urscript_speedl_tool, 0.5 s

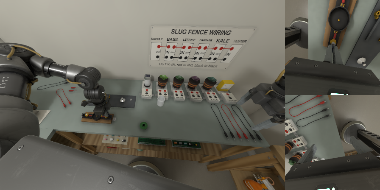R 436 345 202, 0 100 0, -18 0 -98, 110. L -234 548 319, 0 100 0, 7 0 100, 6. Base. Camera 616, 0 75 66, 100 0 0

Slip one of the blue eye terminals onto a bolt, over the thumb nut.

speedl(in_tool([0.000, 0.000, 0.000, 0.00, 0.00, 0.00]), a=5) # right
rq_move(0) # right
speedl(in_tool([0.000, -0.001, 0.023, 0.00, 0.00, 0.00]), a=5) # left
rq_move(254) # left
set_base([0.000, 0.000, 0.000])
